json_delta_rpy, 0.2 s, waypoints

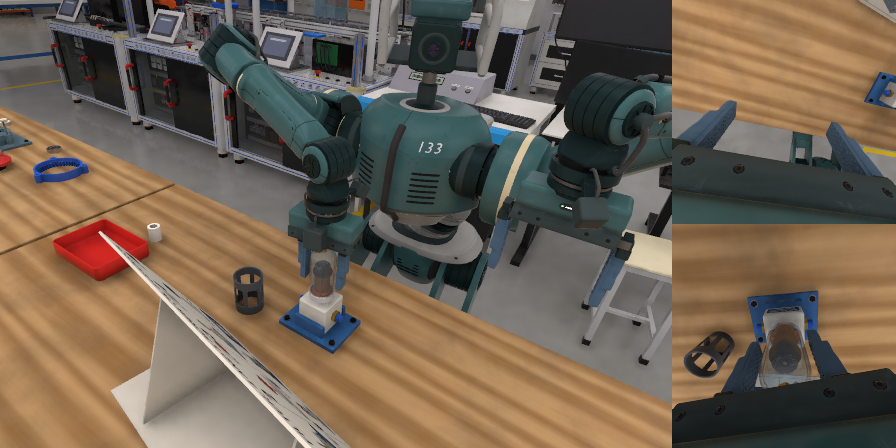R 378 8 111, 0 0 -100, -14 99 0, 56. L 347 319 244, 0 0 -100, 0 -100 0, 110. Base. Camera 852 328 560, -72 -46 -52, -56 82 6

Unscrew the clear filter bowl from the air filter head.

{"right": {"position": {"x": 0.6, "y": -0.8, "z": 0.0}, "rotation": {"roll": 0.0, "pitch": 0.0, "yaw": -21.5}}, "left": {"position": {"x": 0.1, "y": -0.1, "z": 0.0}}, "base": {"forward": 0.1, "left": 0.1, "turn_left": 0.0}}
